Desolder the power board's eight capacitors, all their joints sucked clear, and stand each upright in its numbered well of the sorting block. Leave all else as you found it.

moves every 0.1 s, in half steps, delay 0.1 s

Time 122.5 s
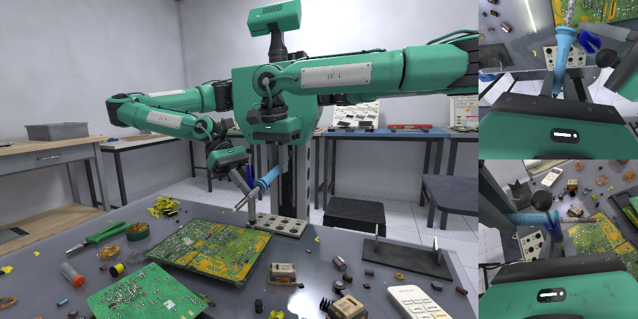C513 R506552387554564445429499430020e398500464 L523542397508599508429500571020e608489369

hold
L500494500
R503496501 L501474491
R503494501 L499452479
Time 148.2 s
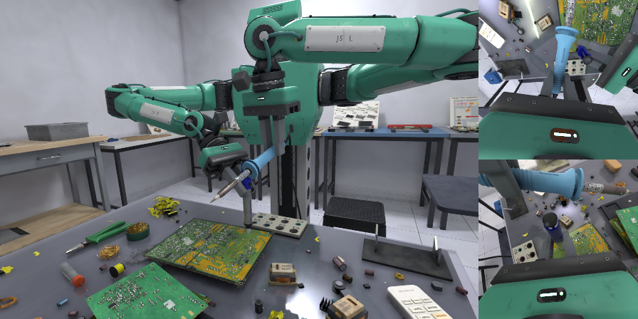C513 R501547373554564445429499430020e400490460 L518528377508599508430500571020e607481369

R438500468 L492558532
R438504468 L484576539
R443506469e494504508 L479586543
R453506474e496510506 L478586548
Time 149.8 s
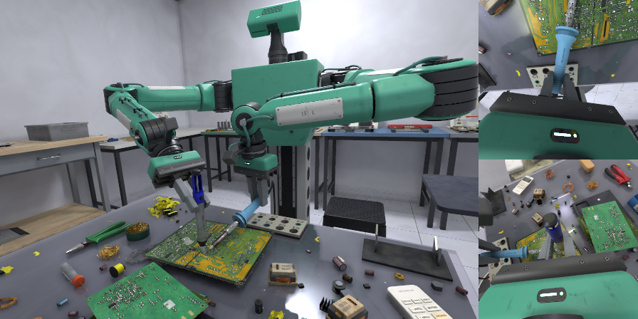C513 R480550361554564445429499430020e397491464 L510563395508599508430500571020e595499368

L499506503
L501504504
L503502503
hold
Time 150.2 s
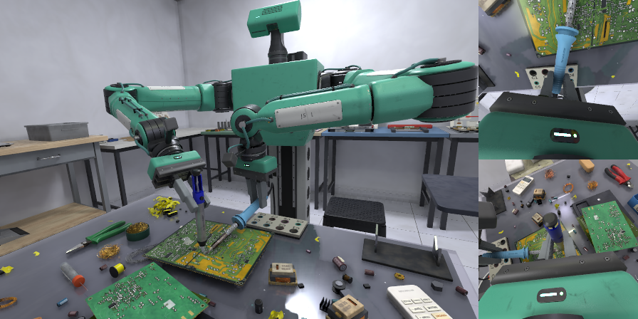C513 R480550361554564445429499430020e397491464 L509564395508599508430500571020e595500368

hold
hold
hold
hold
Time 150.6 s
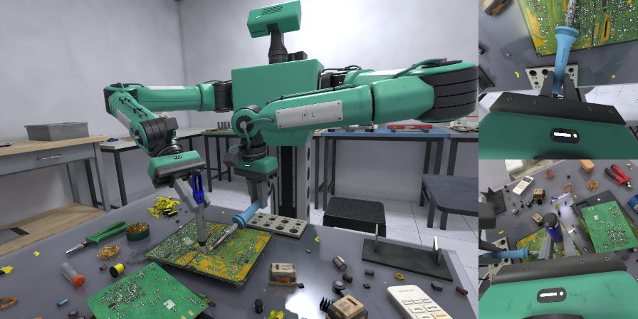C513 R480550361554564445429499430020e397491464 L509564395507599508430500571020e595500368

hold
hold
hold
hold
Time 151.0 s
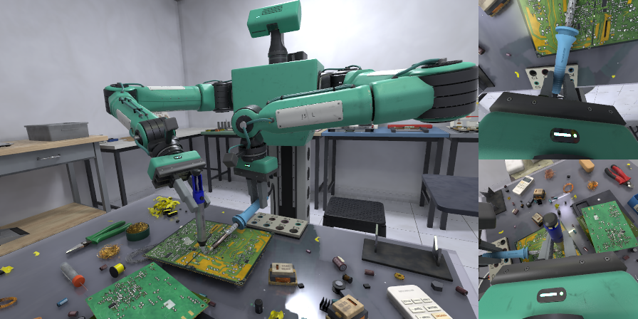C513 R480550361554564445429499430020e397491464 L509564395507599508430500571020e595500368

hold
hold
hold
hold
hold
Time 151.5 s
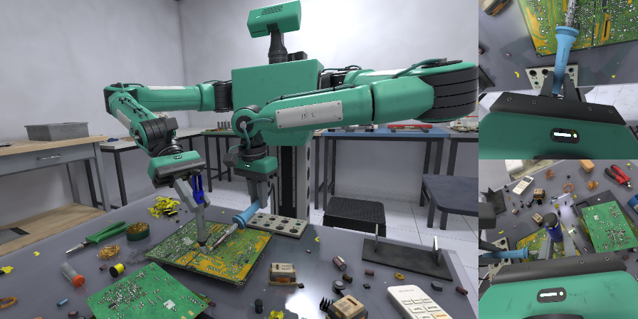C513 R480550361554564445429499430020e397491464 L509564395508599508430500571020e595500368

hold
hold
hold
hold
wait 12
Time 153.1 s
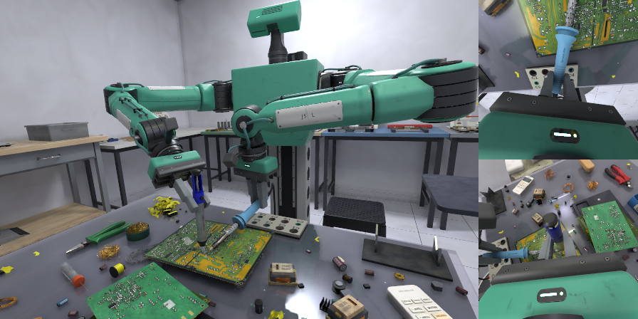C513 R480550361554564445429499430020e397491464 L509564395508599508430500571020e595500368

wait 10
L504494499
L512476485
R503498503 L518454466
R507504508 L510444450
R510508511 L494442439
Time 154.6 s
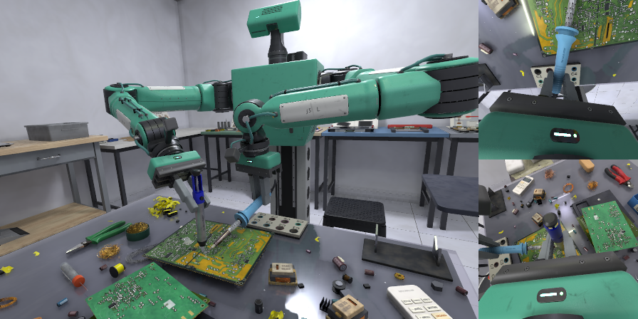C513 R480550361554564445429499430020e397491464 L512558390508599508430500571020e599496368

R507510508 L476444436
R501508504 L463446437
L458452447e458474500
R501500502 L458460457e456476500
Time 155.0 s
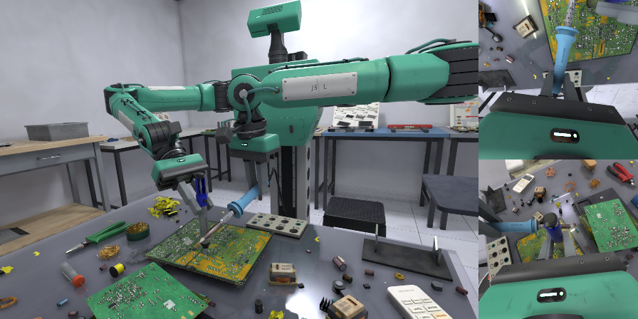C513 R481552362554564445429499430020e397491464 L506546376508599509430500571020e594490368

R503500503 L464476474
L473492488
L479498501
L486498509
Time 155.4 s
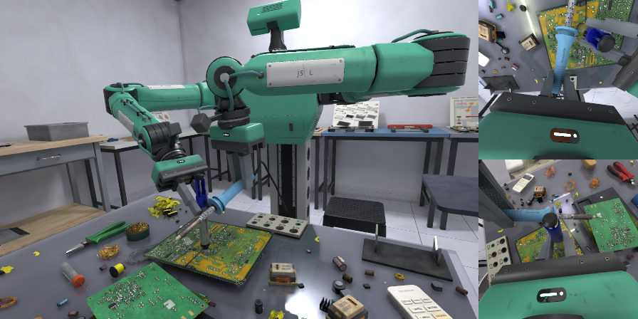C513 R481552362554564445429499430020e397491464 L499542371508599508430500571020e587488368

L494498508
hold
hold
L501498504
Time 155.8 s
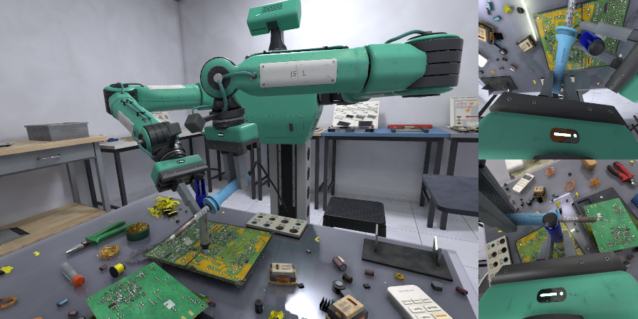C513 R481552362554564445429499430020e397491464 L497542372508599508430500571020e586488368

L501496504
R503496501 L501480496
R503492501 L500458483
R501490502 L494442470
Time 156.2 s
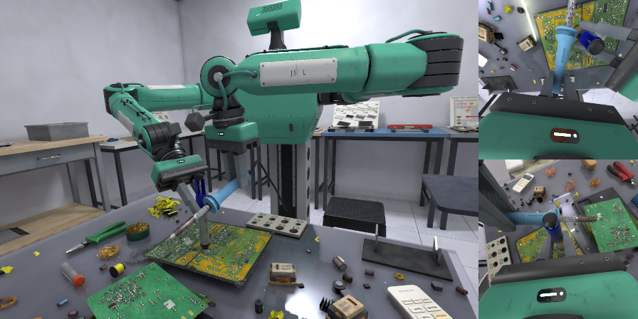C513 R481552362554564445429499430020e397490464 L497540371508599508430500571020e586487368

R500488500 L483434463
R497486497 L466428457
R496486495 L453422451
R497490497 L444438466
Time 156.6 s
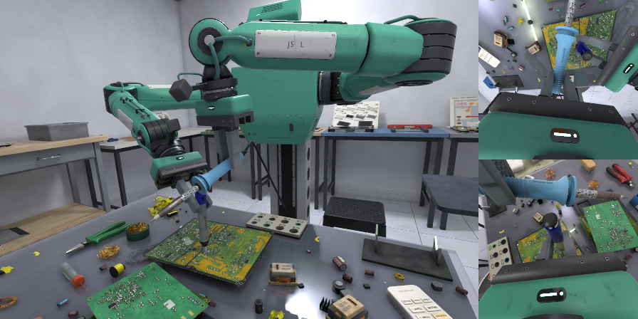C513 R480550361554564445429499430020e397490464 L492525362508599509430499571020e578479370

L441464489e430476518
R501496502 L458498502
L482524504
L499544503
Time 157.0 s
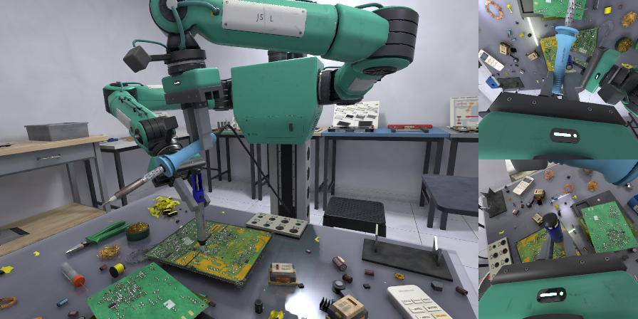C513 R479549361554564445429499430020e397490464 L481520359508599508430500571020e568478372

L503546503
L501544504
L501538504
L503526501
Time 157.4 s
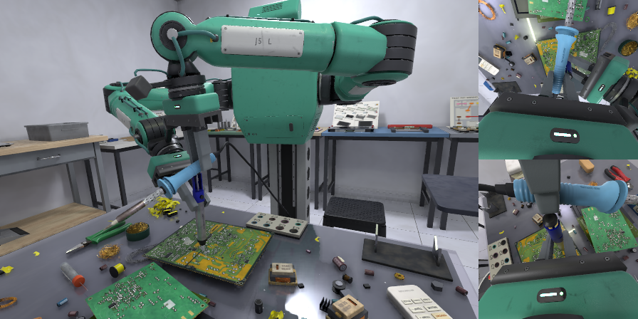C513 R479550361553564445429499430020e397490464 L481530359508599508430500571020e569483371

hold
L503512501
hold
hold
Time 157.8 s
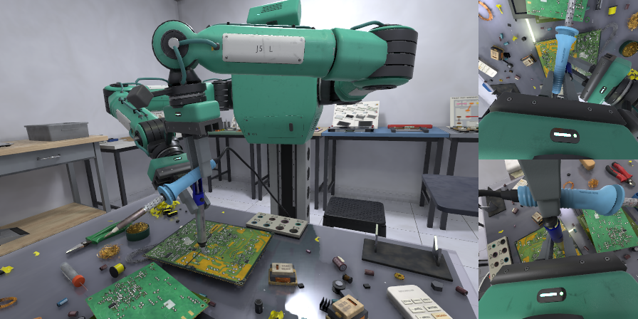C513 R480550361554565446429500430020e397490464 L481531359507599508430499571020e569484371

hold
hold
hold
hold
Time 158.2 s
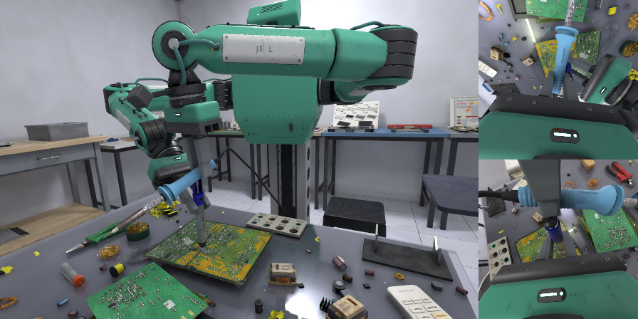C513 R480550361554565446429500430020e397490464 L481531359507599508430499571020e569484371

hold
hold
hold
L504494501
L506480500e494484502
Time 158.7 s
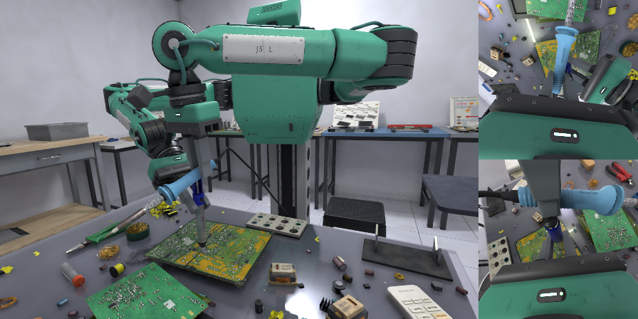C513 R480550361554565446429500430020e397490464 L481531359507599508430499571020e569483371

L513476500
L522478497
L536482494
L547488496
